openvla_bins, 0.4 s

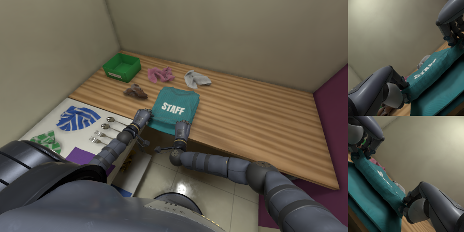R 47 56 773, 24 -11 96, -1 -99 -11, 1, tips 21 36 124, 21 54 127, 3 49 127, -13 47 122, -27 49 109. L -132 0 812, 24 -10 96, -39 90 20, 2, tips 10 -33 124, 22 -49 125, 3 -52 128, -13 -50 123, -28 -49 109. Base. Head 20 54. Camera 749, 0 -58 -81

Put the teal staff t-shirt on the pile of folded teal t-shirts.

122 147 128 132 129 127 0 128 128 128 128 128 128 128 128 128 128 128 128 128 128 128 121 147 127 133 128 128 0 128 128 128 128 128 128 128 128 128 128 128 128 128 128 128 128 128 128 128 128
